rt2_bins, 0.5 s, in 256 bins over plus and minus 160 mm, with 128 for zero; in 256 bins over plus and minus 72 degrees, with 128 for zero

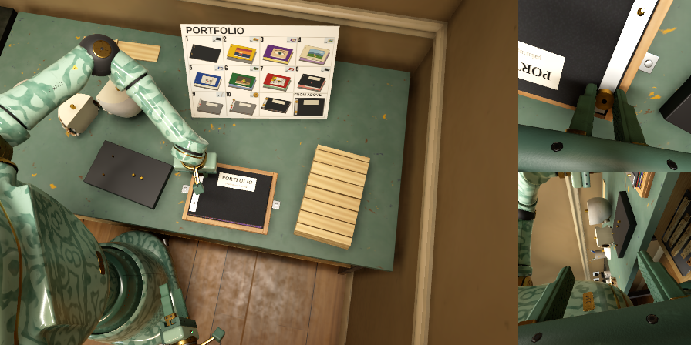R 293 -123 917, 1 99 -17, 16 -17 -97, 73. L 446 178 826, -1 0 -100, -93 37 1, 20. Base. Camera 491 -223 2019, 9 28 -96, 94 -33 0

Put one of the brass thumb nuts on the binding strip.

0 128 128 128 128 128 128 85 128 128 128 127 129 25 219 128 128 128
